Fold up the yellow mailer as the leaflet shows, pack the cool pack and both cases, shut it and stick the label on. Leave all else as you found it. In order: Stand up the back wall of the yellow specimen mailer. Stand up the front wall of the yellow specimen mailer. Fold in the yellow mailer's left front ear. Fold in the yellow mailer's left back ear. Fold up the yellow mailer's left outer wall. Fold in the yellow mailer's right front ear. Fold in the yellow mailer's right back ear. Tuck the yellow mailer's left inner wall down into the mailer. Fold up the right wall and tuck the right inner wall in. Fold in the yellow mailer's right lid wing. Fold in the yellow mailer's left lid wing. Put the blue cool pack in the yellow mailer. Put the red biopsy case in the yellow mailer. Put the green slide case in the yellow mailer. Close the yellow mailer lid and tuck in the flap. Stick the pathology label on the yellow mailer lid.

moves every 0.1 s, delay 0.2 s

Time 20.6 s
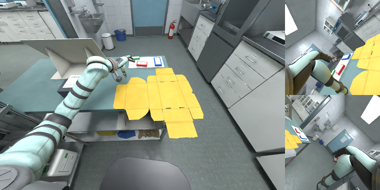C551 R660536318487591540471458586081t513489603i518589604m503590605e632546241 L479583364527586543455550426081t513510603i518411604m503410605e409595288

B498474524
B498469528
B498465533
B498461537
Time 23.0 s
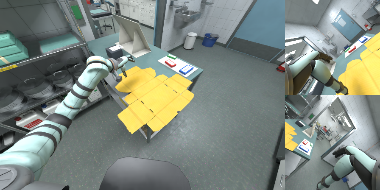C551 R660536319487591540471458586081t513489603i518589604m503590605e631546242 L479583365526586543455550426081t513510603i518411604m503410605e408595289

B498429566
B499431564
B499433562
B498435560
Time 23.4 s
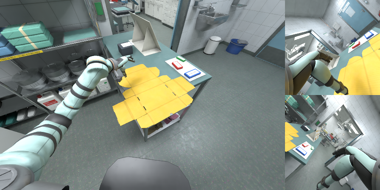C551 R660536319487591540471458586081t513489603i518589604m503590605e631546242 L479583364526586543455550426081t513510603i518411604m503410605e408595288

B498437558
B498440555
B498443553
B498446550
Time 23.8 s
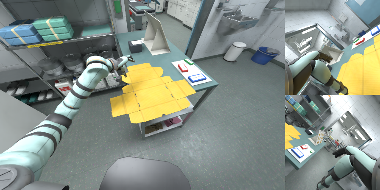C551 R660536319487591540471458586081t513489603i518589604m503590605e630546242 L479583364526587543455550426081t513510603i518411604m503410605e408595288

B498450547
B498453544
B498457540
B498461536
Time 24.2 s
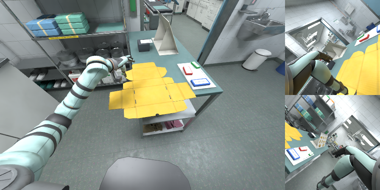C551 R660536319487591540471458586081t513489603i518589604m503590605e630546242 L479583364526587543455550426081t513510603i518411604m503410605e408595288

B498464533
B499469529
B499473525
B499478520
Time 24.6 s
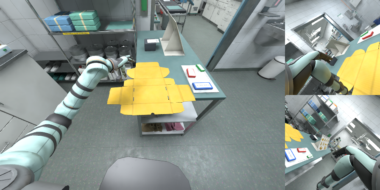C551 R660536319487591540471458586081t513489603i518589604m503590605e630546241 L479583364526587543455550426081t513510603i518411604m503410605e408595288

B499482516
B499487512
B499492508
hold
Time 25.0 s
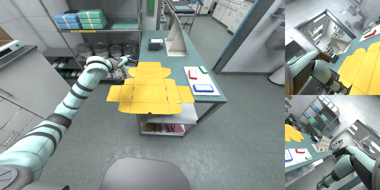C551 R660536319487591540471458586081t513489603i518589604m503590605e630546241 L478583364526587543455550426081t513510603i518411604m503410605e407595288

hold
hold
hold
hold
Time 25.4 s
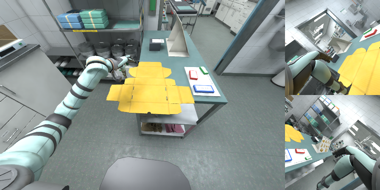C551 R660536319487591540471458586081t513489603i518589604m503590605e630546241 L478583364526586543455550426081t513510603i518411604m503410605e408595288

hold
hold
hold
hold
